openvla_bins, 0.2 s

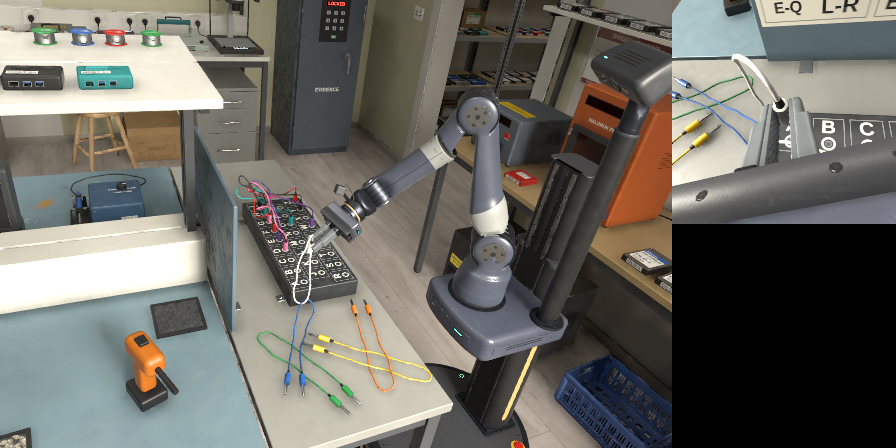R -58 54 1360, -75 63 -20, -61 -56 56, 12. Base. Camera 924, 12 -85 -52

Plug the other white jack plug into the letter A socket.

121 150 135 118 135 119 1 128 128 128
